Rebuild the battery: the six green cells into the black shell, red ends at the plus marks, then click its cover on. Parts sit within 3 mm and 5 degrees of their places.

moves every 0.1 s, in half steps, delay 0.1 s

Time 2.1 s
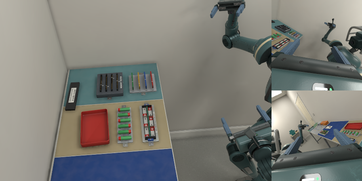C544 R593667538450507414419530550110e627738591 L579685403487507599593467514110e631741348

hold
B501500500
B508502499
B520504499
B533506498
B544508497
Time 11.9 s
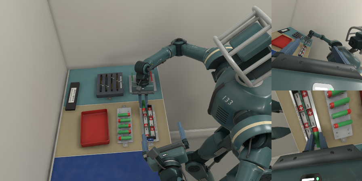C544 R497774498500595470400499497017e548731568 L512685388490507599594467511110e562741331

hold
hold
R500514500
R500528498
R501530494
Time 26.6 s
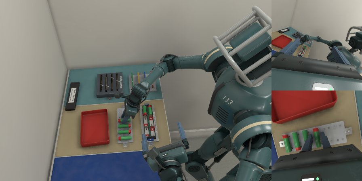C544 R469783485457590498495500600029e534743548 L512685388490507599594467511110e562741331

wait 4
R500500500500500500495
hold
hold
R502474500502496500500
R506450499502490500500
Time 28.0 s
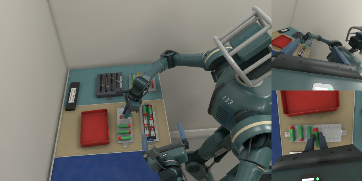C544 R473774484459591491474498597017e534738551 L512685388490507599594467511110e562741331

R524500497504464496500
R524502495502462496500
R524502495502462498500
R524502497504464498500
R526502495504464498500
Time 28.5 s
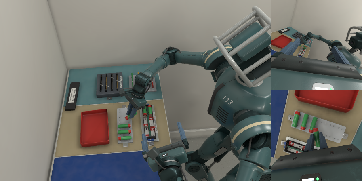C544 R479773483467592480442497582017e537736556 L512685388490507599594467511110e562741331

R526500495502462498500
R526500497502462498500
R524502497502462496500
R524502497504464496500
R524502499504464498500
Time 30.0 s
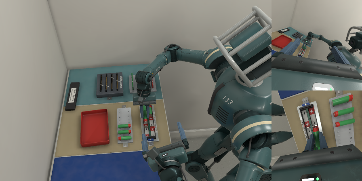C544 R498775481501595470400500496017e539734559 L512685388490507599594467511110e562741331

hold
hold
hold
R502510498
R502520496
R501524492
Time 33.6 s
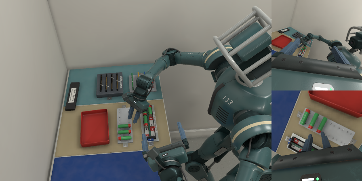C544 R480774476468591474436500577029e537737554 L512685388490507599594467511110e562741331

R477502496500536500500
R477502496500538502500
R478502498500536502500
R478502498500536500500
R478502498498536500500
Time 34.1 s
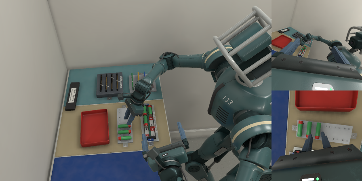C544 R474775475460591486466500594029e533739548 L512685388490507599594467511110e562741331

R477502496498536502500
R478502498500538502500
R484502498500528500500
R492502499500514500500
hold
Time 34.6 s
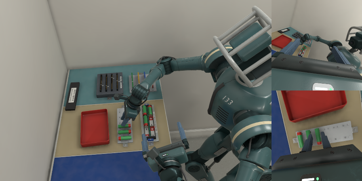C544 R469776475457590498495500600029e529741540 L512685388490507599594467511110e562741331

hold
hold
R500516500
R500532502
R500536502
R500528500
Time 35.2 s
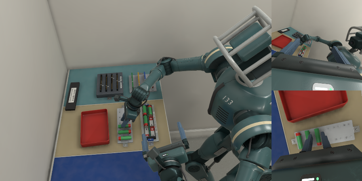C544 R469779475457590498495500600029e529742540 L512685388490507599594467511110e562741331

R500516500
hold
hold
R502500500500500500484
hold
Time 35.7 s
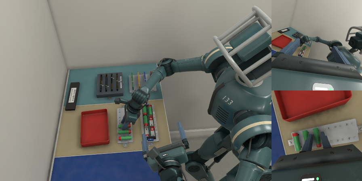C544 R469783475457590498495500600029e530744541 L512685388490507599594467511110e562741331

R500500500
hold
hold
hold
R502474500502496500495
R508450501502488500500
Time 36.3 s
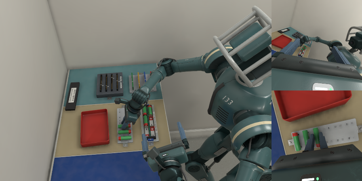C544 R469783475457590498495500600017e530744541 L512685388490507599594467511110e562741331

R516450502502478500500
R525470503502468498500
R528484503502464496500
R529492505502462498500
R529498505502462498500
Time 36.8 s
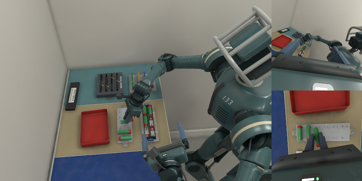C544 R474773476460591490473499596017e531739546 L512685388490507599594467511110e562741331

R531502505504462498500
R530502503504464498500
R530502503502464496500
R529502505502462496500
R529502505502462498500
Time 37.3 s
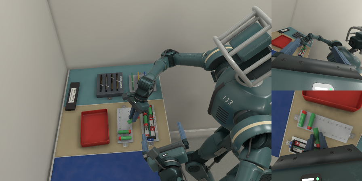C544 R482773477467592480442497582017e535737553 L512685388490506599594467511110e562741331

R531502505504462498500
R531500505504464498500
R531500505502464498500
R531502507502462498500
R531502507504462496500
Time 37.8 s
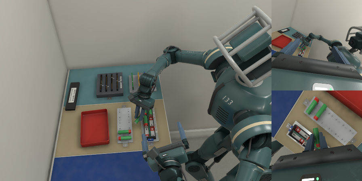C544 R490774478477593472418497557017e539736558 L512685388490507599594467511110e562741331

R531502507504462496500
R531502507502464498500
R531502507502464498500
R531500507504462498500
R531500507504462498500
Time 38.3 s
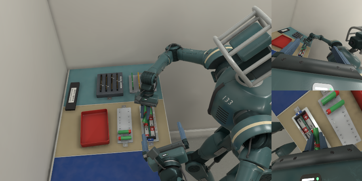C544 R498774480490594469403498526017e541734561 L512685388490507599594467511110e562741331

R531502507502464498500
R529502507502466498500
R519502504502478498500
R506500501
hold
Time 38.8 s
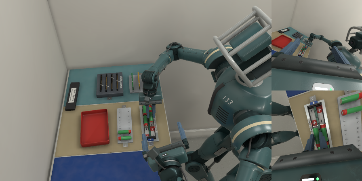C544 R506775481501595470400500496017e542734562 L512685388490507599594467511110e562741331

R500500500500500500500
hold
R500510498
R500520496
R501522494
R501520492498500500500
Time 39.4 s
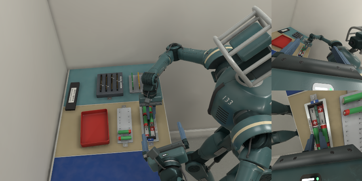C544 R506777481502595470400500495017e542735562 L512685388490507599594467511110e562741331

R499516494496500500500
R500514498494500501500
R498508502488500499500
R498506502482500500500
hold
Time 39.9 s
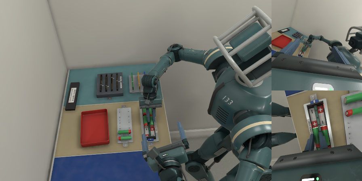C544 R506781480502593463400500495017e544737562 L512685388490507599594467511110e562741331

hold
hold
hold
R500500500500500498510
R500500500500500500505
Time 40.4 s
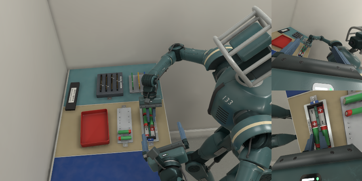C544 R506781480502592460400500495018e546737564 L512685388490507599594467511110e562741331

R496496500498502500500
R492476499498506500500e496484502
R489454495500512500507
R481456490500524502500
R474474487500532500500
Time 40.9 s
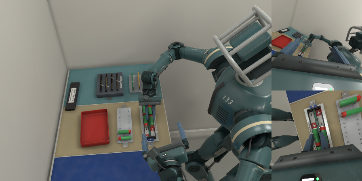C544 R504775479499591459400500502026e545734564 L512685388490507599594467511110e562740331

R470490487500536500500
R468498487500538500500
R470500487498538500500
R470502487498536502500
R468502487500538502500
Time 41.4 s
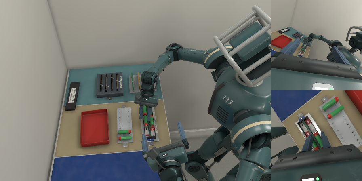C544 R496773476486591461406500535029e542735561 L512685388490507599594467511110e562740331

R468504487500538500500
R468502487500538500500
R470502487500536500500
R471502489500536502500
R471502489498538502500
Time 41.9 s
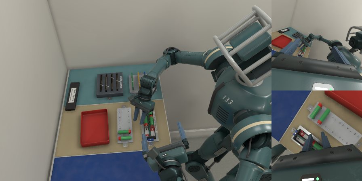C544 R488774472473591468424500564029e538737556 L512685388490507599594467511110e562740331

R470502487498538500500
R471502489500536500500
R469502489500536500500
R471504489500538500500
R471504489500538500500
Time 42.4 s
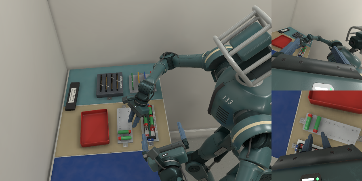C544 R480774469463591479450500586029e533739548 L512685388490507599594467511110e562740331

R473502489500538502500
R473502491500536502500
R473502489498536500500
R471502489498538500500
R473502491500536502500
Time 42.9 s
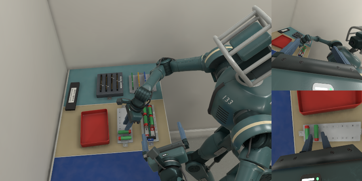C544 R473775467458590492482501598029e528741538 L512685388490507599594467511110e562740331

R483500494500522502500
hold
hold
hold
R500520502
R500536502502500500500
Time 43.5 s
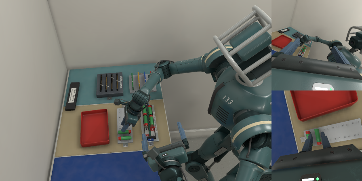C544 R470775466456590497496501600029e526742533 L512685388490507599594467511110e562740331

R500540502
R502530498
R502516500
hold
R500500500
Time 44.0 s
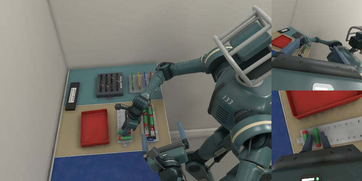C544 R470783466456590498496500600029e527744533 L512685388490507599594467511110e562740331

R500500500500500500484
hold
R500500500
hold
hold
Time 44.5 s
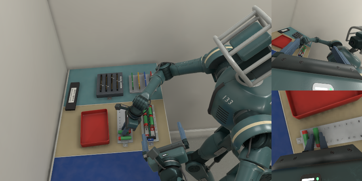C544 R470783466456590498496500600017e527744533 L512685388490507599594467511110e562740331

hold
R502472500500496500500
R506448499500490498500
R516448498502478498500
R526470497504468498500
R528484497502462498500
R528494497502462498500
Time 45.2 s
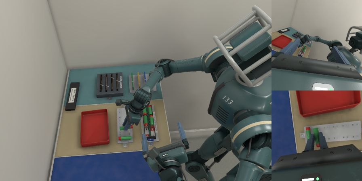C544 R473774465458591493481499598017e526740536 L512685388490507599594467511110e562740331

R530500499502464498500
R530500497502462498500
R530502499504462496500
R530502497504462496500
R530502499502462498500
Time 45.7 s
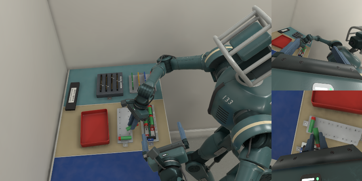C544 R481773465465592481448498585017e529739542 L512685388490507599594467511110e562740331

R530500499502462498500
R530502499502464498500
R532502497502464498500
R532502499504462498500
R530500499504462496500
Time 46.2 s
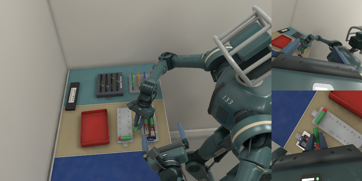C544 R490774464476593472420497560017e532738547 L512685388490507599594467511110e562740331

R530500499502462496500
R530502501502464498500
R532502501502464498500
R532502501504462498500
R532502501504462498500
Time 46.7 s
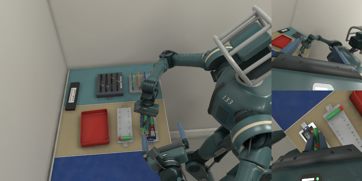C544 R497774464487594468405498533017e533737549 L512685388490507599594467511110e562740331

R530500501502462498500
R530500501502462498500
R528500501502466498500
R518500500502478498500
hold
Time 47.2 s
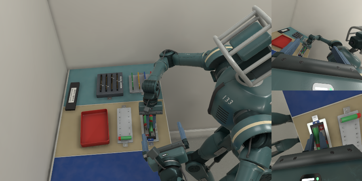C544 R505774464500595469400500498017e533736550 L512685388490507599594467511110e562740331

R500500500
hold
R500502500
R500512498500502500500
R501522494498504500500
R503524492
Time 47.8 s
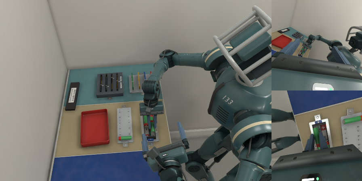C544 R506775464502595469400500495017e533737549 L512685388490507599594467511110e562740331

R503522492
R499516494498500500500
R500512496494500501500
R500508500488500501500
R500506502482500500500
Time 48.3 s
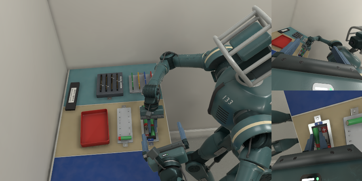C544 R507781462501594467400500496017e534739549 L512685388490507599594467511110e562740331

hold
hold
R498500500500500500500
hold
R500500500500500500510
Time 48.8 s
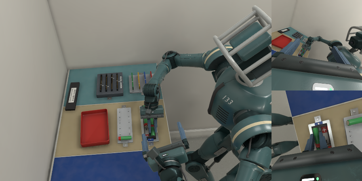C544 R507781463501591459400500496017e537741552 L512685388490507599594467511110e562740331

R500500500500500500505
hold
hold
R500496500
R496476498500506500500
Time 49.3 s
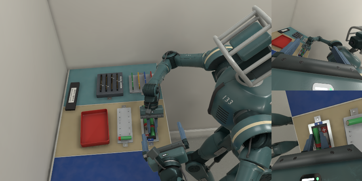C544 R506781463501591459400500496022e537741553 L512685388490507599594467511110e562740331

R490456497500514500507
R481458496500522500500
R473474493498532500500
R469488493498536500500
R469496493500536500500e489494489
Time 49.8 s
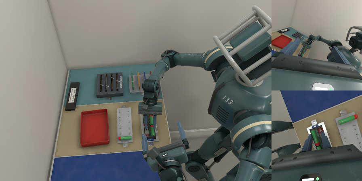C544 R503774462495591459401500512029e535738552 L512685388490507599594467511110e562740331

R469500491500536500500
R467502491500538502500
R467504493500538502500
R469504495498536500500
R471502495498536500500
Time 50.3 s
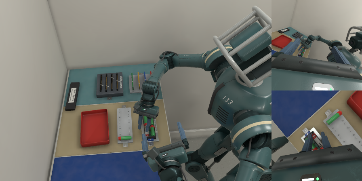C544 R494773460481591463411499545029e532738548 L512685388490507599594467511110e562741331

R469502495500538500500
R469502493500538500500
R469502495500536502500
R471502495500536502500
R471502495500538500500
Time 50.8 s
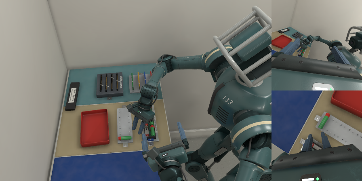C544 R486774458469590471431500572029e530740543 L512685388490507599594467511110e562741331

R469502495498538500500
R469502495500536500500
R471502495500536500500
R471502495500538502500
R472504497500536502500
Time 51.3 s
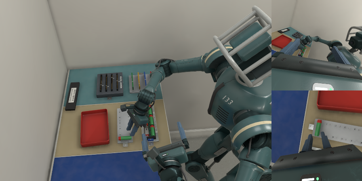C544 R477775457460590484463500593029e526741533 L512685388490507599594467511110e562741331

R472504497498536500500
R472502497498536500500
R474500497500534500500
R486500498500522500500
R496500498
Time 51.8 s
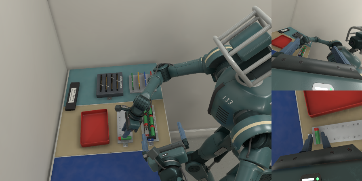C544 R471775456457590496492501600029e523742526 L512685388490507599594467511110e562741331

R500500500
hold
R500504500
R500518500502500502500
R500532500
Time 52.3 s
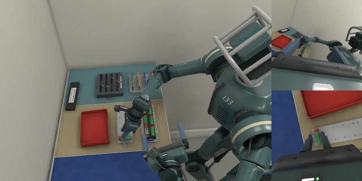C544 R470776456456590497495501600029e523742525 L512685388490507599594467511110e562741331

R500536498
R502532500
R500518500
hold
hold
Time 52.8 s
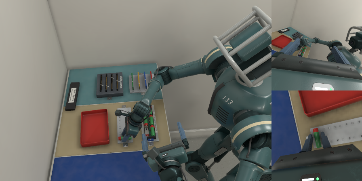C544 R470783456456590498496500600029e525745525 L512685388490507599594467511110e562741331

R502500500500498500484
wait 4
R500500500500500500495
hold
hold
R502474500500496500500
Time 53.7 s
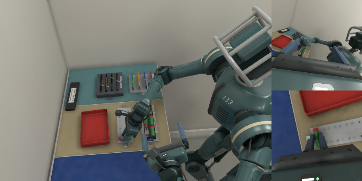C544 R470783456456590498495500600017e525745525 L512685388490507599594467511110e562741331

R506450501500490500500
R512448503502480500500
R519470504504470498500
R521484504504464498500
R523492506502462498500
